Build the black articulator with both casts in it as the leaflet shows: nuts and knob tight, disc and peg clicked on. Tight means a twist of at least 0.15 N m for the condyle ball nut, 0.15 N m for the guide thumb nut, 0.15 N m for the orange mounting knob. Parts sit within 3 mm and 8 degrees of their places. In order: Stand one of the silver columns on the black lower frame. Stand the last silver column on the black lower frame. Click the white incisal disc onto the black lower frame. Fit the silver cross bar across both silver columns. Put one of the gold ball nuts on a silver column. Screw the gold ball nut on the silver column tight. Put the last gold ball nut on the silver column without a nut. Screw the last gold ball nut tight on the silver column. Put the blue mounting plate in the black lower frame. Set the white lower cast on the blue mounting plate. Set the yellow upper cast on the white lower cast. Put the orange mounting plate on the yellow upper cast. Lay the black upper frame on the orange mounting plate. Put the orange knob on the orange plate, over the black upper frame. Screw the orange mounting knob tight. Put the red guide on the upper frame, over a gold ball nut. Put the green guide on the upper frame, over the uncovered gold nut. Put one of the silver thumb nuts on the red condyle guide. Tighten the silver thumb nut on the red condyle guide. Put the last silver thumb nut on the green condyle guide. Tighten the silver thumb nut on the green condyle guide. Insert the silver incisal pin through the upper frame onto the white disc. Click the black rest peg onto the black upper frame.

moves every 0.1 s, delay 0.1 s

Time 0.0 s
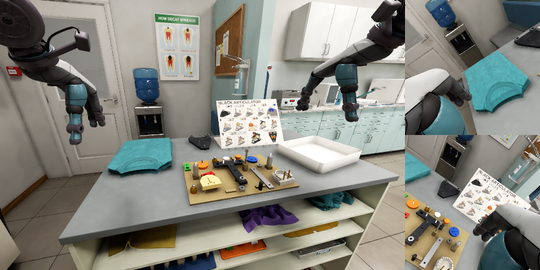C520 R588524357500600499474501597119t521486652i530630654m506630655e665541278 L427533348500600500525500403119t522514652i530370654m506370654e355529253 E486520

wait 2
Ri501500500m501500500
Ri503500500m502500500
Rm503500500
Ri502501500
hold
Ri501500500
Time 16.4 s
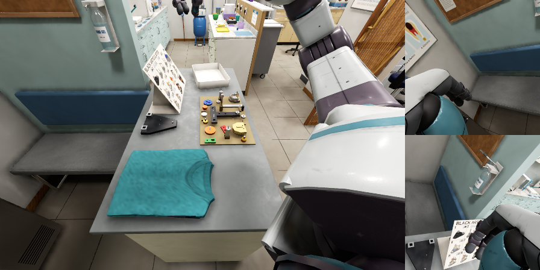C545 R493517394500600499426500568030t522533653i533583654m509584655e594542370 L363527300500600501573501432119t522514652i530370654m506370654e359545196 E453545

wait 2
R498500499499500501500
R495500498498501503500
R492500496496501505500e503500499
R490500494495502506500e505497498
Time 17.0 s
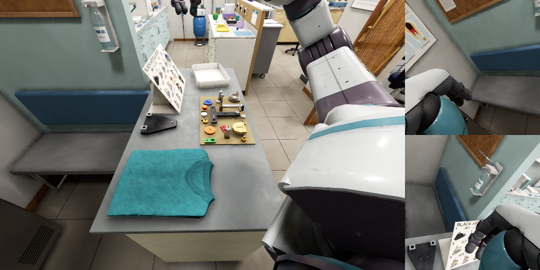C545 R492517394497600498427500568030t522533653i533583654m509584655e594543370 L363527300500600501573501432119t522514652i530370654m506370654e359545196 E453545

R488499492494502508500e507497497
R485498490492503510500e507497497
R483499489489503511500e510497496
R481498488487504513500e510498496
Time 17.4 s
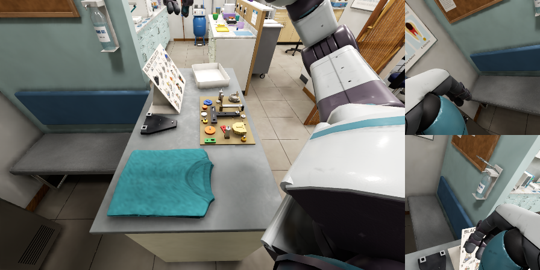C545 R486517390486598488429499571030t522533653i533583654m509584655e596542369 L363527300500600501573501432119t522514652i530370654m506370654e359545196 E453545

R479495486485505515500e511498495
R479494484482506516500e511499495
R478491483479506517500e513497494
R479489483476507517500e515496493
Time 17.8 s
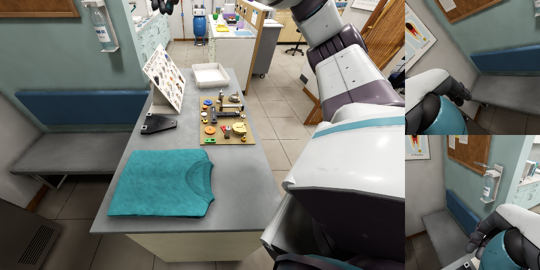C545 R476514383466589469435502576030t522533653i533583654m509584655e599541367 L363527300500600501573501432119t522514652i530370654m506370654e359545196 E453545

R479485484473508518500e517496492
R481483485470509519500e518498491
R483481487467510519500e518500491
R486476489463511519500e519499490
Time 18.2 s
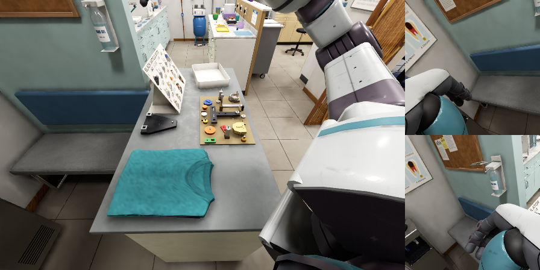C545 R467507375443561445442517579030t522533653i533583654m509584655e604539365 L363527300500600501573500432119t522514652i530370654m506370654e359545196 E453545

R489475492460511518500e518499490
R492475497457510517500e520498489
R495477501453510516500e521498488
R499480506450510515500e522499487
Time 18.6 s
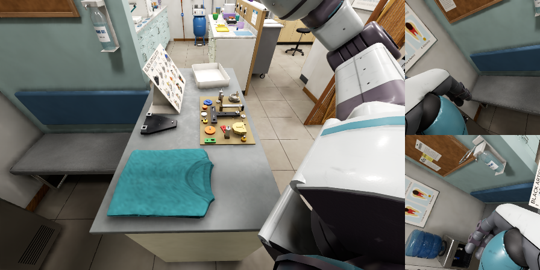C545 R462495372425510434446547569030t522533653i533583654m509584655e611539361 L363527300500600501573501432119t522514652i530370654m506370654e359545196 E453545

R504484511447510514500e523501485
R508490516444510513500e524502483
R510500520442509512500e525502483
R513509524440509511500
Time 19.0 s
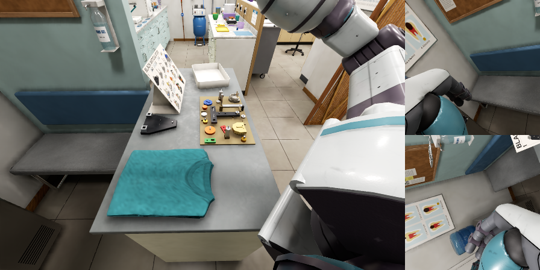C545 R463487378421454460442576529030t522533653i533583654m509584655e620539356 L363527300500600501573501432119t522514652i530370654m506370654e359545196 E453545

R516518528439508510500
R518528530438508510500e524502480
R521538532437509510500e523504480 Le500502503
R523548532437510510500e523506480
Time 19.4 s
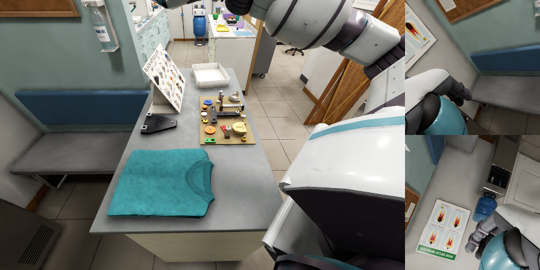C545 R470494392428434522431567472030t522533653i533583654m509584655e630538347 L363526300500600501573500432119t522514652i530370654m506370654e359544196 E453545

R528554532435512511500e524504478
R530569528436513511500e522505478
R532569522440514512500e520504478
R534575518442516512500e519503478 L500500500
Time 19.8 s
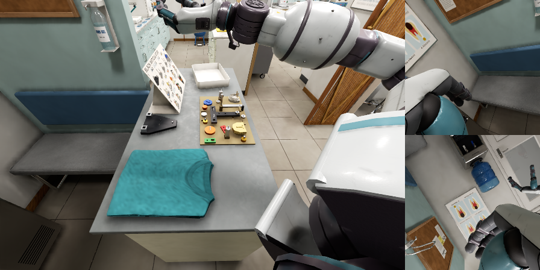C545 R481519407444471578417516446030t522533653i533583654m509584655e638541339 L363527300500600501573501432119t522514652i530370654m506370654e359546197 E453545

R536577513444518511500e517503479
R537577506447520511500e516504480
R538576500449521511500e516505480
R539573494453522510500e514504481
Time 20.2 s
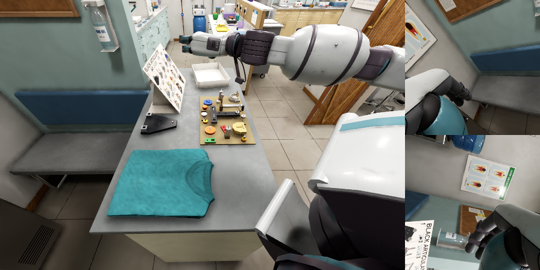C546 R497553412467532589408468477030t522533653i533583654m509584655e646543330 L363527300500600501573501432119t522514652i530370654m506370654e359546197 E453545

R538571488456523508500e512503483
R537564484460523507500e510503484
R535561480463523506500e510503485
R533554477467522505500e508503486
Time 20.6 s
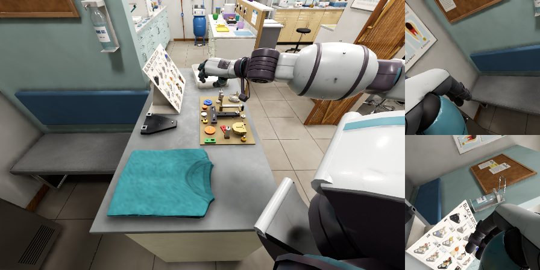C545 R514583405485576563414459529030t522533653i533583654m509584655e651545323 L363527300500600501573500432119t522514652i530370654m506370654e359546197 E453545

R530548475470521504500e506504488
R527542475473519503500e506503489
R524535476477518502500e504503491
R520530477480515501500e504502492
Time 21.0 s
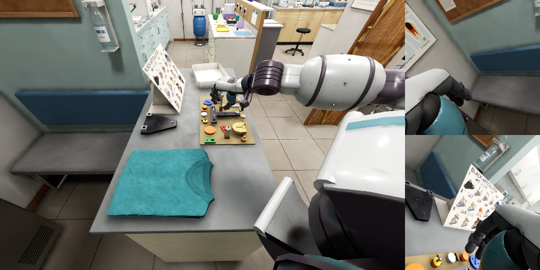C545 R526603394493595530430474566030t522533653i533583654m509584655e654547317 L363527300500600501573501432119t522514652i530370654m506370654e359546197 E453545

R516525480483513500500e504504494
R513519483487510500500
R510514487490508499500
R507510490493506499500
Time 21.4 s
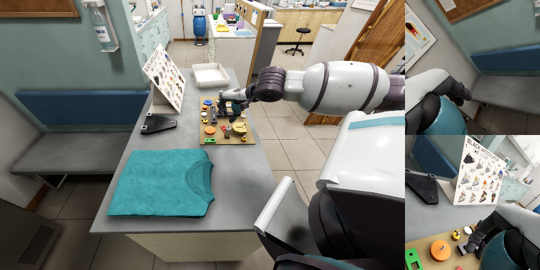C545 R533613385496599510443489581030t522533653i533583654m509584655e656548314 L363527300500600501573501432119t522514652i530370654m506370654e359546197 E453545

R503505495
hold
R500500500499500500500
hold
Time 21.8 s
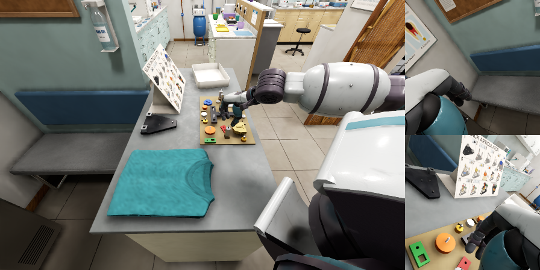C545 R534615383497600506446494584030t522533653i533583654m509584655e657547313 L363527300500600501573501432119t522514652i530370654m506370654e359546197 E453545

hold
R501505500
R502509500
R501508500501500500500
